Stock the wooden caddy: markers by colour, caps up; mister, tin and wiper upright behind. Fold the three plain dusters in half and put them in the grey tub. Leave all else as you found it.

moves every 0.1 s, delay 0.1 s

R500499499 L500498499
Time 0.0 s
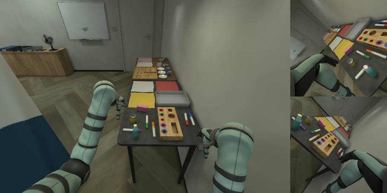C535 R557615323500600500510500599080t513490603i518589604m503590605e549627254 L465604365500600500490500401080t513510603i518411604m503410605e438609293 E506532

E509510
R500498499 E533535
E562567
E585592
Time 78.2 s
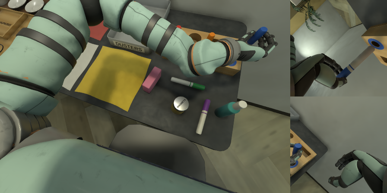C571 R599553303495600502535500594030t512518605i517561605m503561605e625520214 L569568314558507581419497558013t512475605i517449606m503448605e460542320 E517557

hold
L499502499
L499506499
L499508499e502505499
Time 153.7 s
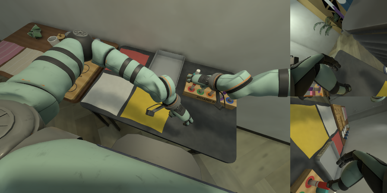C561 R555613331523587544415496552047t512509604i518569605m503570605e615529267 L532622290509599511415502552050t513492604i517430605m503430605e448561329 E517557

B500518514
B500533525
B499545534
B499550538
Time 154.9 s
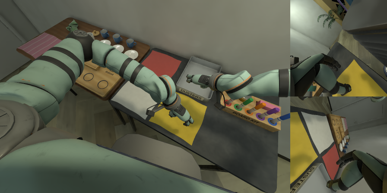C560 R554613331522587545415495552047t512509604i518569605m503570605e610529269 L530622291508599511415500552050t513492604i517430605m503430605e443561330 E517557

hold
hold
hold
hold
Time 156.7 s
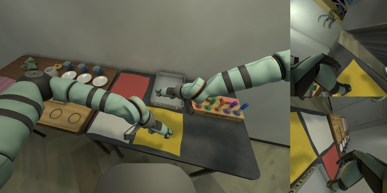C552 R522616341509587549403495525047t512509604i518569605m503570605e596532298 L512625295504599513403501525050t513492604i517430605m503430605e418563308 E500549

Re508513497 Le500500500
Re515527494
Re517532492
Re516533491
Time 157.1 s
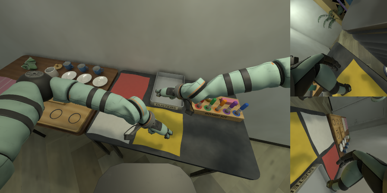C552 R522616341509587549403496525047t512509604i518569605m503570605e600538297 L512625296505599513403501525050t513492604i517430605m503430605e418564308 E500549

Re515534490
R499498499e513536489
Re510539488
Re506537489
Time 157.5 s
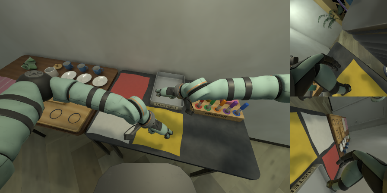C552 R522616341509587549403496525047t512509604i518569605m503570605e606552293 L512625295504599513403501525050t513492604i517430605m503430605e418563308 E500549

hold
hold
hold
hold
hold
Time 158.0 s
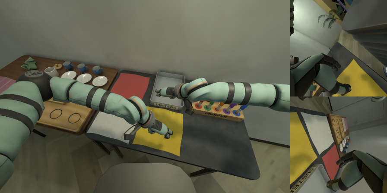C552 R522616341509587549403496525047t512509604i518569605m503570605e608561290 L512625296504599513403501525050t513492604i517430605m503430605e418563308 E500549

R500498499e500503500 L499498499
Re501504501 Le500501502
Re501504502 L500498499e500503503
R499497499e501504503 Le500503504
Re502504503 Le500503505
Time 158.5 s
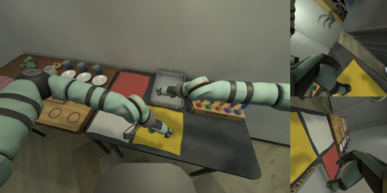C552 R522613341509587549403495525047t512509604i518569605m503570605e608560289 L512622295505599513403501525050t513492604i517430605m503430605e418562308 E500549

Re502505504 L499498499e499505506
Re502506504 Le500505506
Re502506505 Le500505507
Re502506505 Le500505508
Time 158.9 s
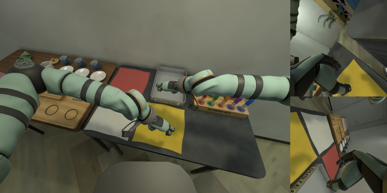C554 R522606338509587549403495525047t512509604i518569605m503570605e609556288 L512615292505599513403501525050t513492604i517430605m503430605e417557307 E500549

Re502508505 Le500506508
Re502507505 Le501506507
Re502507505 Le501506507
Re502508505 Le501505507
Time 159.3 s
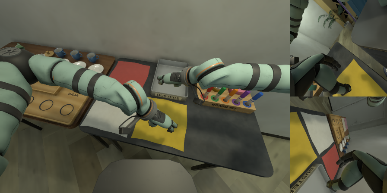C556 R522596333509587549403495525047t512509604i518569605m503570605e610549285 L512605288504599513403501525050t513492604i517430605m503430605e418549306 E500549

Re501508505 Le501505507
Re501508505 Le501506507
Re501508505 Le501506507
Re501509505 Le501506507
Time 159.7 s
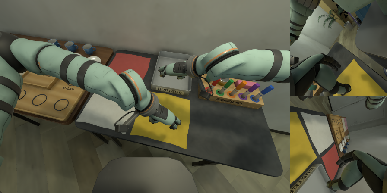C558 R522586328509587549403495525047t512509604i518569605m503570605e611542282 L512595283504599513403501525050t513492604i517430605m503430605e418542305 E500549

Re501509505 Le501506507
R499499499e501509505 Le501507506
R499499499e500508504 Le501506505
Re500506503 L499500498e500504503
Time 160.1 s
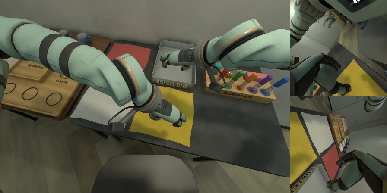C560 R522576323509587549403495525047t512509604i518569605m503570605e612536279 L512585278505599513403501525050t513492604i517430605m503430605e419534302 E500549

Re500506503 Le500504503
R499500499
R499501499
L500499500
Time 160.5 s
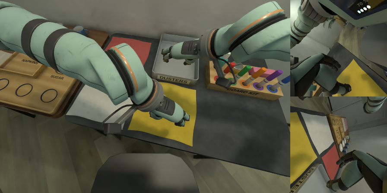C562 R522570320509587549403495525047t512509604i518569605m503570605e612531276 L511579274504599513403501525050t513492604i517430605m503430605e419529300 E500549

hold
hold
hold
R500506499 L499505499
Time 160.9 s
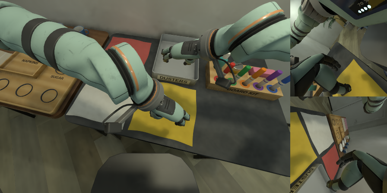C562 R522570320509587549403495525047t512509604i518569605m503570605e612531277 L512579274504599513403501525050t513492604i517430605m503430605e419529300 E500549

R501513499 L500512499
R501521500 L500517500500500499500
R501527500 L500521501
R501532499 L501526501
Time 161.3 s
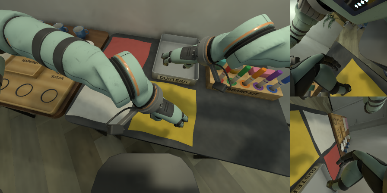C562 R523576320509587549403495525047t512509604i518569605m503570605e613535277 L512584275505599513403502525050t513492604i517430605m503430605e419533301 E500549

R502537499 L501529501500500499500
R502538499501500501500 L500530500
R502537499 L500528500500501499500
R502533499500501500500 L501526500
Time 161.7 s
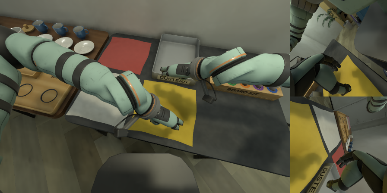C562 R524592320508586550403495525047t512509604i518569605m503570605e614546277 L512597275506599512403503525050t513492604i517430605m503430605e419545302 E500549

R501530499 L500523500
R500526499 L499520500
R500522499 L499517499
R500518499 L500514499
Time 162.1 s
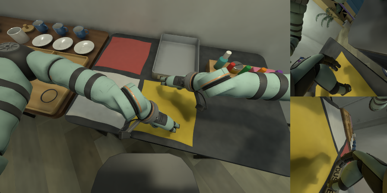C562 R524606321508587549404494526047t512509604i518569605m503570605e613556276 L513608276507599512403503526050t513492604i517430605m503430605e419555301 E500549

R499514499 L500511499
R499510499 L499508499
R499506499 L499505499
R499502499 L499502499
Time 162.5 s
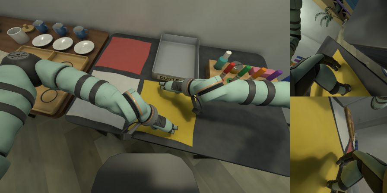C562 R525613321508587549404495526047t512509604i518569605m503570605e613561275 L513613276507599512403503526050t513492604i517430605m503430605e419560300 E500549

R500500499
Rt501500500 Lt500500501
hold
Rt502499501 L500500499
R499500500 L500501499
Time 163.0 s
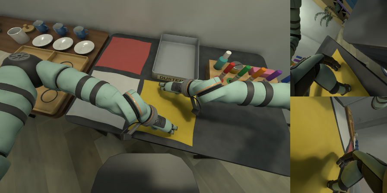C562 R525614321508587549404495526047t511509604i518569605m503570605e613562275 L513614276506599512403503526049t513492604i517430605m503430605e419560300 E500549

R499501500 L499502500
R500501500t503499500 L499502500
hold
L500502500
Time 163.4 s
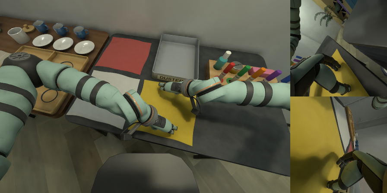C562 R525614321509586549404495526048t511509604i518570605m503570605e613562275 L513614276506599513403503526049t512492605i517430605m503430605e419560301 E500549

Rt504500500
Rt503503500i500497500m500497500 Lt501498500i500503500m500503500
Rt502505500i500495500m500495500 Lt501496500i500505500m500505500
Rm500495500 Li500505500
Ri500495500m500495500 Lt501495500i500505500m500505500
Rt502505500i500495500m500495500 Li500505500m500505500
